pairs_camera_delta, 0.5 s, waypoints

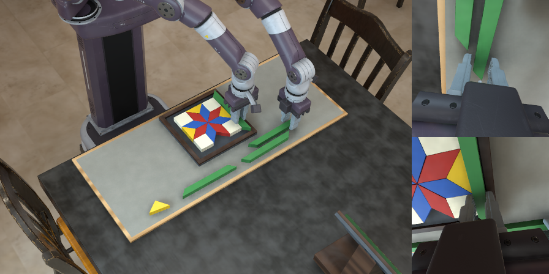R 102 -63 1896, -4 61 79, 81 -44 39, 19. L 263 -50 1906, -3 62 79, -59 -64 48, 29. Base. Camera 1488, 3 -62 -78

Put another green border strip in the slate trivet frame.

R: position x=+1 y=+0 z=+1 rotation rx=-0.5 ry=+0.4 rz=-0.3 grip=+15 | L: position x=+0 y=+0 z=+1 rotation rx=+0.0 ry=+0.2 rz=+0.4 grip=-18 | base forward=+0 left=+0 turn_left=+0.0
